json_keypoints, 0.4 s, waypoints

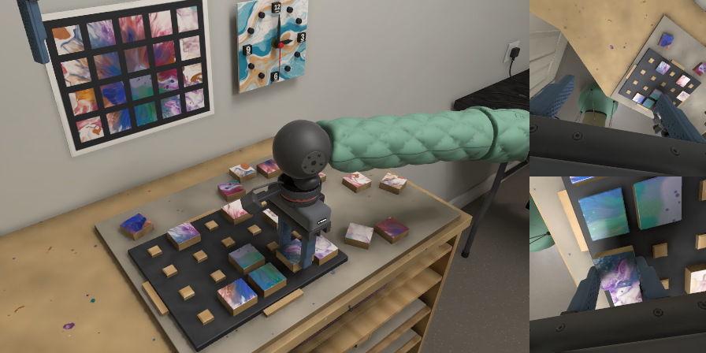R 615 -348 68, 0 0 -100, 95 -31 0, 47. L 871 -68 431, 0 0 -100, 0 -100 0, 110. Camera 334 146 611, 48 -68 -56, -81 -58 1
{"right": {"points": [615.2, -347.7, 188.4, 583.1, -337.3, 68.4, 647.0, -357.9, 68.3]}, "left": {"points": [871.4, -68.3, 551.2, 871.3, -133.0, 431.0, 871.3, -3.0, 431.3]}}

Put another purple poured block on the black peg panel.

{"right": {"points": [616.3, -347.8, 171.4, 586.9, -338.5, 51.5, 645.2, -356.7, 51.3]}, "left": {"points": [872.5, -67.3, 550.5, 872.2, -132.1, 430.4, 872.2, -2.1, 430.6]}}
